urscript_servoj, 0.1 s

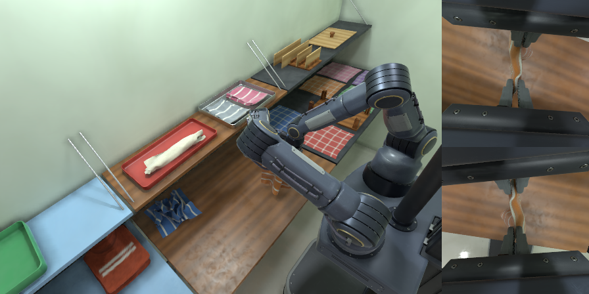R joints -71 59 -50 111 40 32 -14, 405 11 209, 17 3 -98, 24 -97 1, 3. L joints 1 59 33 83 -44 68 -116, 484 27 208, -16 -5 -99, -24 97 -1, 9. Torso joints 589. Base. Camera 50 659 1013, 55 -48 -69, -72 -69 -10
servoj([-1.2403, 1.0215, -0.8688, 1.9420, 0.7048, 0.5657, -0.2438]) # right
rq_move(247) # right
servoj([0.0109, 1.0299, 0.5782, 1.4504, -0.7676, 1.1910, -2.0293]) # left
rq_move(235) # left
set_torso([0.589])
set_base([0.000, 0.000, 0.0000])

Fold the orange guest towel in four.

servoj([-1.2348, 0.9355, -0.8857, 1.9517, 0.6160, 0.6000, -0.3510]) # right
rq_move(253) # right
servoj([0.0141, 0.9663, 0.5820, 1.4700, -0.7120, 1.1950, -1.9184]) # left
rq_move(242) # left
set_base([0.000, 0.000, 0.0002])
